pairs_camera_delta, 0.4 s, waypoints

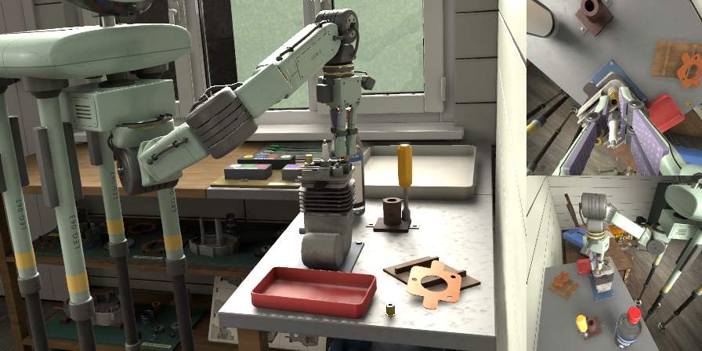R 166 -60 1331, 8 96 26, 47 19 -86, 12. Base. Camera 536, -8 -96 -26

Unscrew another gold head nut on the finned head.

position x=+0 y=-2 z=-1 rotation rx=+1.3 ry=+16.4 rz=+4.4 grip=+15 | base forward=+0 left=+0 turn_left=+0.0
